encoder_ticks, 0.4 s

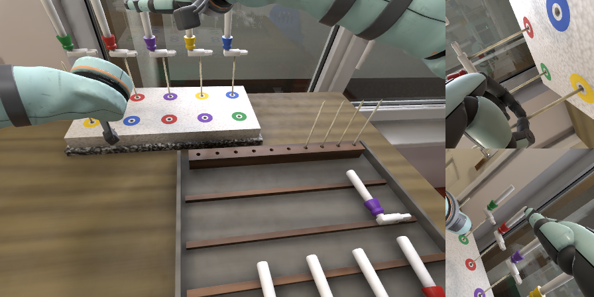R joints 127 53 -73 89 91 -59 51, 675 18 242, 34 20 -92, 70 59 39, 25, tips 46 87 63, 22 121 81, 3 129 86. L joints 119 55 -92 95 67 -107 63, 723 220 122, 32 84 -43, -94 35 -1, 0, tips 14 -31 90, 16 -44 92, 6 -37 56. Torso joints 72. Base. Head -9 23. Camera 290 -14 375, 69 -14 -71, -14 -99 6
3489,2651,1222,3060,3086,1377,2632,25,46,87,63,22,121,81,3,129,86,3406,2674,1005,3128,2811,829,2761,0,14,-31,90,16,-44,92,6,-37,56,72,0,0,2048,1950,2307

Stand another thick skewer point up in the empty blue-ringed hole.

3489,2651,1222,3060,3086,1377,2632,25,47,87,63,22,121,82,3,128,87,3406,2673,1005,3129,2813,827,2762,8,14,-24,90,15,-54,92,6,-37,59,72,0,0,2048,1950,2307
